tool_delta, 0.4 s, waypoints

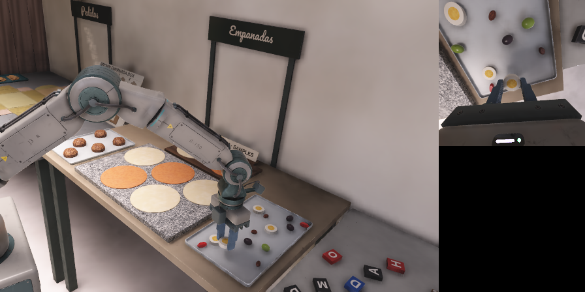R 72 611 720, 0 100 0, 59 0 -80, 37. Base. Camera 1489, 4 42 91, 100 -9 0

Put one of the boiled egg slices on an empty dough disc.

R475356492500500505498
